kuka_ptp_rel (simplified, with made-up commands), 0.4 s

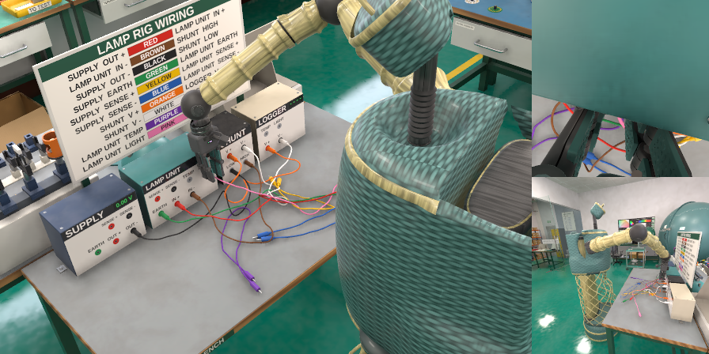R joints 108 33 49 94 -69 -62 59, 771 -179 894, -11 2 -99, -19 -98 0, 24. Torso joints 700. Base. Camera -321 911 2064, 50 -61 -62, -81 -58 -8

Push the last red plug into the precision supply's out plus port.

PTP_REL {A1 1.08, A2 1.27, A3 0.58, A4 1.56, A5 -0.33, A6 -1.12, A7 -0.24}
GRIP(23.9)
